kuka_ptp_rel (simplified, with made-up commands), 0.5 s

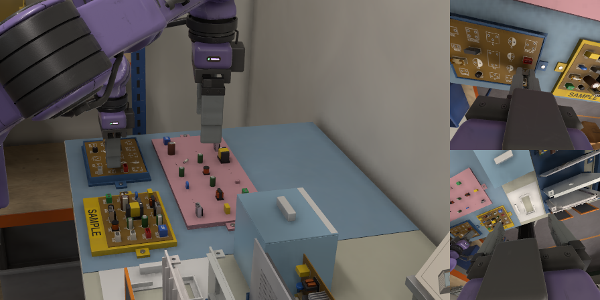R joints 154 54 49 114 90 112 -153, 413 -240 1115, 0 0 -100, -28 -96 0, 94. L joints 148 -3 9 133 -5 -18 18, 360 195 846, 0 0 -100, -10 -100 0, 13. Torso joints 722. Base. Camera 106 -1045 1484, 35 83 -44, 93 -36 4

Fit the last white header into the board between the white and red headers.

R: PTP_REL {A1 -0.05, A2 -0.03, A3 0.00, A4 -0.05, A5 0.00, A6 -0.02, A7 -0.03}
L: PTP_REL {A1 -0.33, A2 -0.13, A3 0.00, A4 -0.11, A5 -0.03, A6 0.26, A7 -0.03}
L: GRIP(8.2)
